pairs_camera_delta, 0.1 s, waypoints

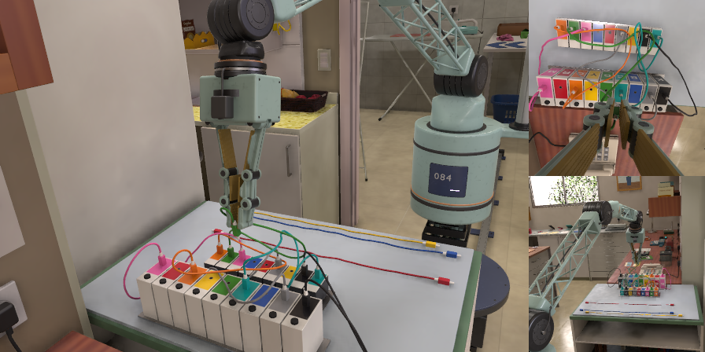R -44 68 790, -1 99 13, 84 8 -53, 10. Base. Camera 597, -7 -92 -38

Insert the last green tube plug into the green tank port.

position x=-30 y=+50 z=+6 rotation rx=-2.0 ry=-3.2 rz=+3.0 grip=-10 | base forward=-1 left=+0 turn_left=+0.0
